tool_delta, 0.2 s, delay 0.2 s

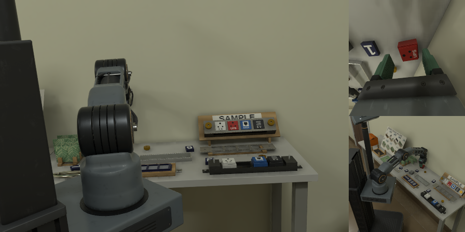R -228 407 1359, 0 100 1, -33 0 94, 67. Base. Camera 458, -2 24 97, 100 6 0

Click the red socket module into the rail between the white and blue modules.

R501499522500500497500 B500500500
